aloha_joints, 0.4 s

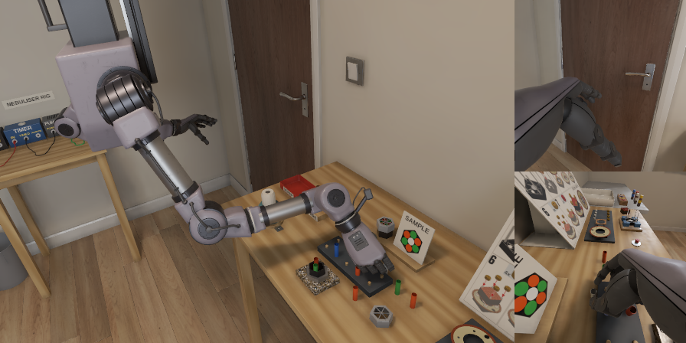R joints 15 17 79 -16 -72 107, 560 -492 49, 49 8 -87, -9 -99 -14, 12, tips 15 27 124, 22 65 125, 5 44 74, -11 40 66, -27 38 60. L joints -57 21 129 -75 -34 142, 288 328 159, 75 -14 -65, -48 -79 -38, 96, tips 15 12 123, 26 -105 124, 5 -106 125, -16 -106 122, -40 -102 103. Torso joints 563. Base. Camera 106 -1078 753, 22 84 -50, 95 -30 -10
[-0.990, 0.372, 2.259, -1.314, -0.600, 2.484, 1.00, 0.015, 0.012, 0.123, 0.026, -0.105, 0.124, 0.005, -0.106, 0.125, -0.016, -0.106, 0.122, -0.040, -0.102, 0.103, 0.270, 0.298, 1.375, -0.272, -1.260, 1.870, 0.13, 0.015, 0.027, 0.124, 0.022, 0.065, 0.125, 0.005, 0.044, 0.074, -0.011, 0.040, 0.066, -0.027, 0.038, 0.060, 0.563, 0.000, 0.000, 0.000]

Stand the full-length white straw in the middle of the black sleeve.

[-0.990, 0.372, 2.259, -1.314, -0.600, 2.484, 1.00, 0.015, 0.012, 0.123, 0.026, -0.105, 0.124, 0.005, -0.106, 0.125, -0.016, -0.106, 0.122, -0.040, -0.102, 0.103, 0.280, 0.282, 1.337, -0.292, -1.233, 1.880, 0.13, 0.015, 0.028, 0.124, 0.022, 0.065, 0.125, 0.005, 0.044, 0.075, -0.011, 0.040, 0.067, -0.027, 0.038, 0.060, 0.563, 0.000, 0.000, 0.000]
